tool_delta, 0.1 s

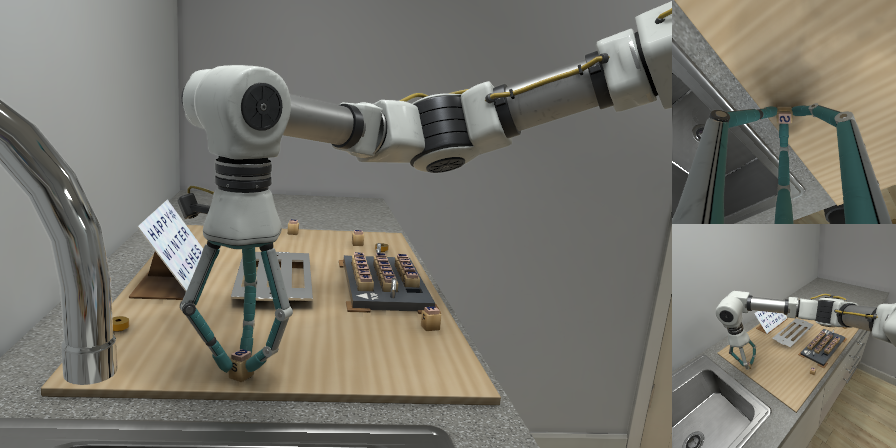R -93 324 614, 0 100 0, 87 0 49, 21, tips 0 -17 199, 16 10 199, -12 7 198. Base. Camera 360, 1 25 97, 100 -5 0

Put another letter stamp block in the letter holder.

R500500498500500500485t500507498i490491496m505498498 B500500500
